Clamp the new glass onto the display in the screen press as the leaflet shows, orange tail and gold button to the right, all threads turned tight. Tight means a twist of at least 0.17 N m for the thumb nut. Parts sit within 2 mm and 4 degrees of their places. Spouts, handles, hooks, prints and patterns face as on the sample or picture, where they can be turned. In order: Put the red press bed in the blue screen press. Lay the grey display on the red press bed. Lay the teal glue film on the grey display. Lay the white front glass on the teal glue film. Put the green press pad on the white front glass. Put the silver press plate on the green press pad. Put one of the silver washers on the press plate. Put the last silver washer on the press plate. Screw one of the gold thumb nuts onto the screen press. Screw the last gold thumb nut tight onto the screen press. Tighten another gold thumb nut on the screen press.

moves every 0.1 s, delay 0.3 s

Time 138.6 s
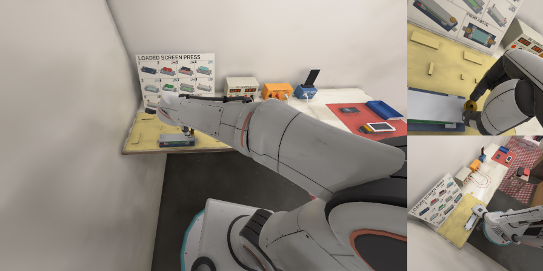C551 R480627357500600500534500594009t522545676i522588678m510564589r485561579l469559572e538527251

R501501500
R502502500
R501504499
R501499499
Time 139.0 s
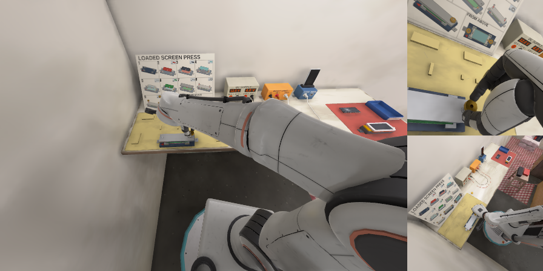C551 R480627357500600500533500594009t522545676i522588678m510564589r485561579l469559572e538527251

R501496500
hold
hold
hold
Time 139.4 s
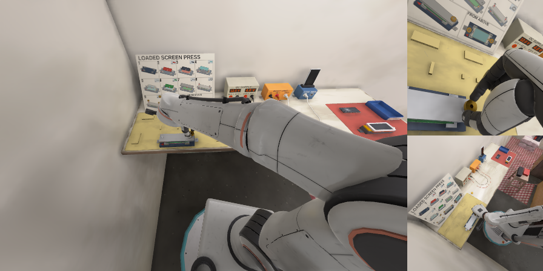C551 R480628357500600500533500594009t522545676i522588678m510564589r485561579l469559572e538527251

hold
R501498500
R501496500
R502495500
R501495499
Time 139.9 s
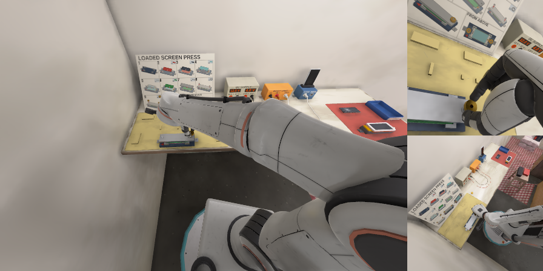C551 R480627357500600500533500594009t522545676i522588678m510564589r485561579l469559572e538527251

hold
R502498498
R510499493
R516499489
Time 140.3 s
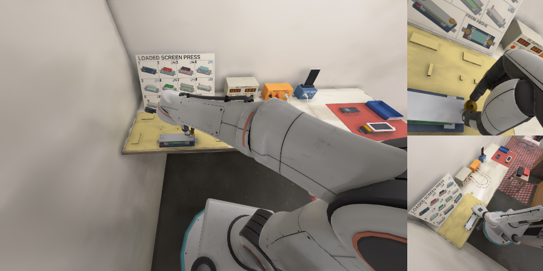C551 R480626357500600500533500594009t522545676i522588678m510564589r485561579l469559572e538527251

R512500491
hold
hold
R501499500
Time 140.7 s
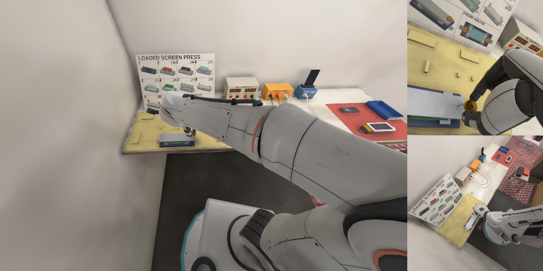C551 R482626355500600500533500594009t522545676i522588678m510564589r485561579l469559572e541528248

R500499500
R496499503
R491500506
R490502507
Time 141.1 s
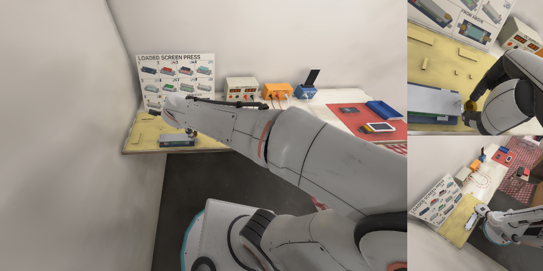C551 R484626354500600500533500594009t522545676i522588678m510564589r485561579l469559572e542528247

R492502506
R496501503
R500501501
hold
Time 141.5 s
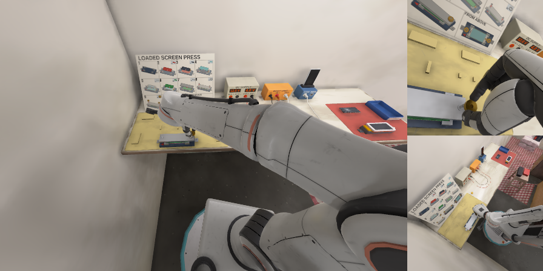C551 R481626356500600500533500594009t522545676i522588678m510564589r485561579l469559572e539527250

hold
R501499499
hold
hold
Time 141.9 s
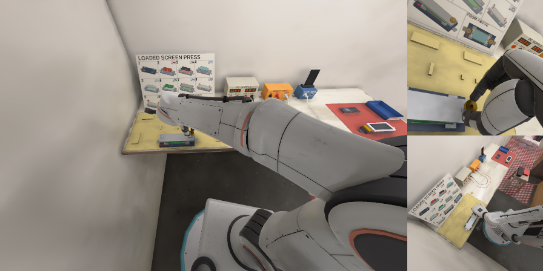C551 R480627357500600500534500594009t522545676i522588678m510564589r485561579l469559572e538527251

R501501500
R502502500
R502503500
R501503500
R501504499
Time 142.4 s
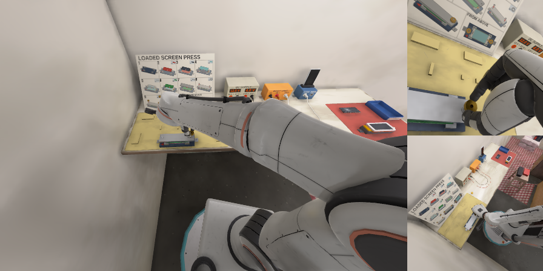C551 R480627357500600500533500594009t522545676i522588678m510564589r485561579l469559572e538527251

R501504499
R501503500
R501503500
hold
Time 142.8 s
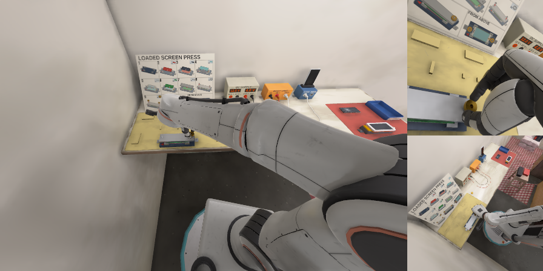C551 R480629357500600500533500594009t522545676i522588678m510564589r485561579l469559572e537527252

R501499500
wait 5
R501500498t501508498i501493498
R501502495501500500500t500504499i500497499
R506502489t500499500i500499500
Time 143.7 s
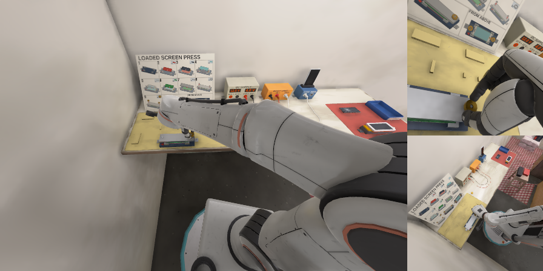C551 R480630357500600500533500594009t522545676i522587678m510564589r485561579l469559572e537528252

R511501483i500499500
R509501476t499496500i500498499
R500501473t500496500i501498499
R489500477t500495500i501499498
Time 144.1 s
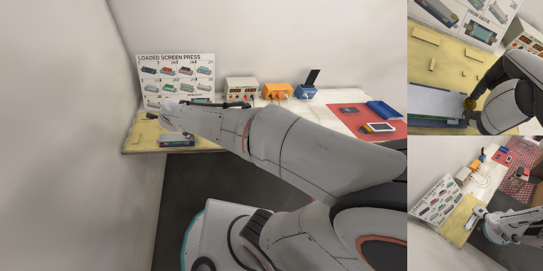C551 R481630355500600501533499594010t522546676i521593679m510564589r485561579l469559572e538527251

R481500486t500492500i501504499m500497505r501497504l501498505
R478501498i500505499m500496507r501496506l500498504
R479501509i500507500m500501508r501497509l500497508
R487500517i500508501m499500505r500499507l500499505
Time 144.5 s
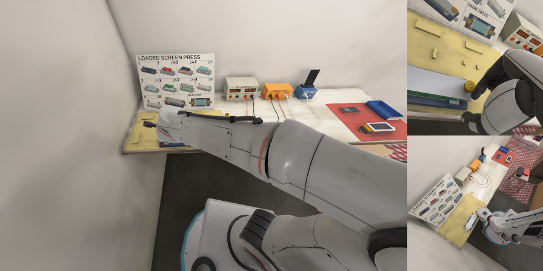C551 R479631345500600501534499594016t522541676i521593678m510564590r485561580l469559572e543528246

R497500521i500508502m499500503r500499505l501500504
R510500520i499509502m499500503r499500503l501500502
R519500514i499508502m500500503r500500503l501500502
R523499502t499499501i498506501m500500503r500500503l500500502
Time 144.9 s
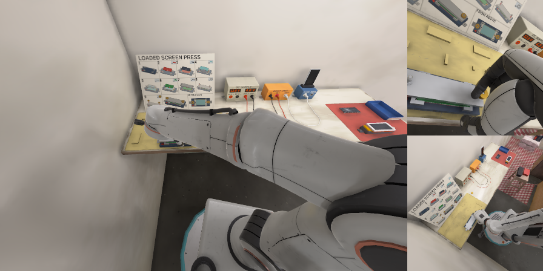C551 R472631350501600501533499594021t522535676i522595677m509562598r486557589l469556580e537527252

R522499491m500500503l500500502
R515499484i499497499m500500503
R506500480i500495500m500501503l501499501
R494500481i500494500l501499501
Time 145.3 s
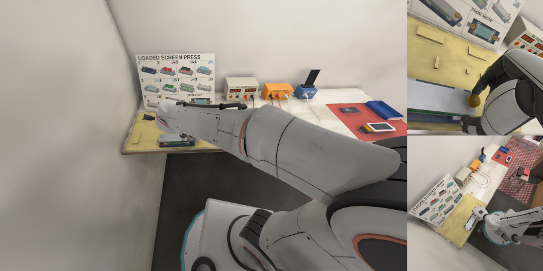C551 R479631353500600500533500594026t521535677i521604679m509561602r486557593l469556583e538527251

R486500484i501492499
R480500495i502490499
R476500506i502488498
R477500518i502494499m500500501
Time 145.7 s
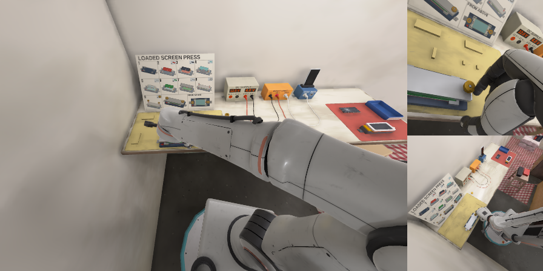C551 R480631346500600501534499594028t521534677i519606679m509562604r486557594l470555584e543528246

R491501522i501501500
R505500521i500503501
R514499517i499505501
R521499507i498507501
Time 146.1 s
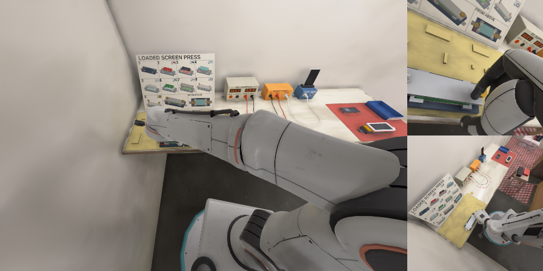C551 R473631349501600501534499594021t521534677i522592677m509562605r486557594l470555584e538527251

R525500496i497510502
R524501485i497505501
R513500479i498498500
R499500479i499496499
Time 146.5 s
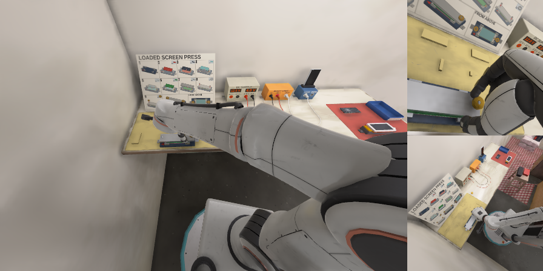C551 R476631354500600500532500595022t521535677i524595678m509562605r486557594l470555584e537527252

R489500482i500495499
R482500492i501494499
R477500502i501493499
R478500514i501496500
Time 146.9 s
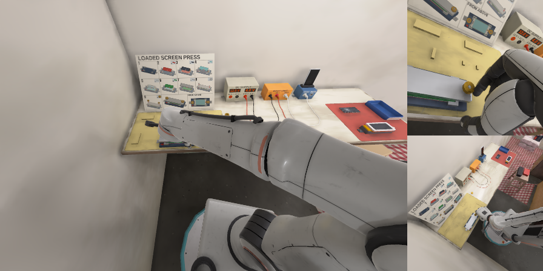C551 R481631346500600501534499594027t521534677i520603679m509562605r486557594l470555584e543528246

R487501520i500502501
R500501522i500504501
R510500519i499507501
R519499511i499508501
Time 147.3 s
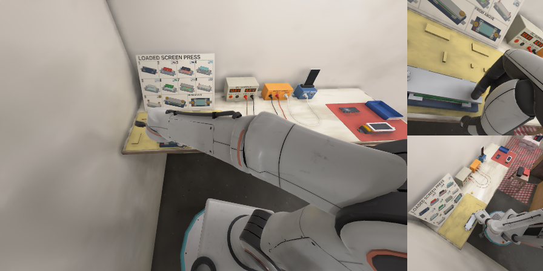C551 R473631348501600501534499594021t521534677i522592677m509561605r486557594l470555584e539527251

R524499501i498509501
R525501489i497507501
R517501482i498500500
R504500479500501500500i499497499
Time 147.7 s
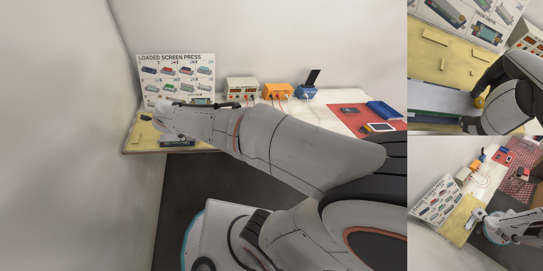C551 R477631354500600500532500595024t521535677i523599678m509562605r486557594l470555584e537527252

R493499481i500496499
R485499488i500494499
R479499498i501493499
R476500509i502492499
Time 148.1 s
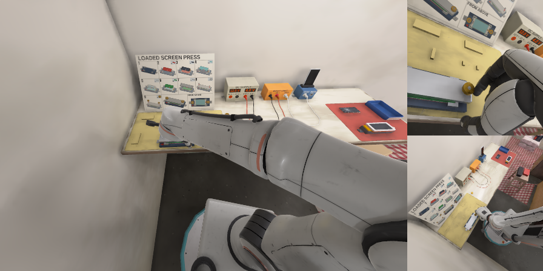C551 R481632347500600501534499594027t521534677i520605679m509562605r486557594l470555584e542528247

R479500519i501498500
R494501522
R505500521i499504502
R516499515i499507502
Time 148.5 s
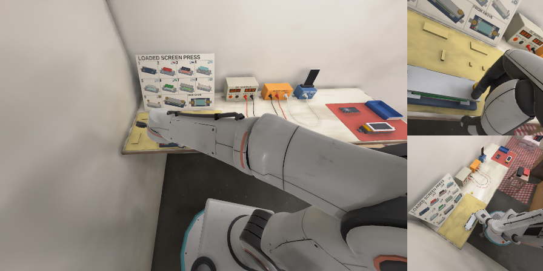C551 R473631347500600501535499594021t521534677i522593677m509561605r486557594l470555584e539527250

R522499507i498508502
R519500501i498508501
Ri498502500
Ri499500499
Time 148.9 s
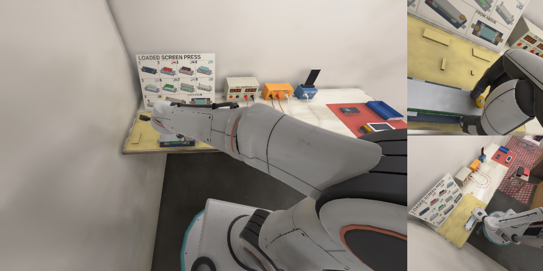C551 R475631354500600500533500594023t521535677i523596678m509562605r486557594l470555584e536528253

Ri499498499
R502499499
R508499493i499497500
R513499485i500496500
